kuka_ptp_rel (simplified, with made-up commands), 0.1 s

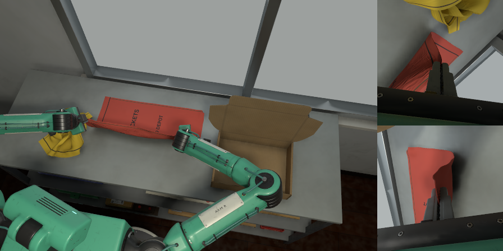R joints 101 53 -118 117 55 -58 154, 609 -256 146, 51 1 -86, -84 -22 -50, 2. L joints 97 50 -110 119 56 -67 -162, 597 215 168, 51 0 -86, 76 47 45, 2. Torso joints 710. Base. Camera 5 -367 1457, 45 8 -89, 17 -98 0

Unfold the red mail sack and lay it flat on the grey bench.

R: PTP_REL {A1 -2.62, A2 0.93, A3 0.68, A4 2.04, A5 -3.07, A6 -1.20, A7 1.31}
R: GRIP(0.0)
L: PTP_REL {A1 -0.96, A2 0.39, A3 -1.51, A4 2.37, A5 -3.04, A6 -0.49, A7 -0.10}
L: GRIP(5.4)
SET_torso({t1 -0.8})
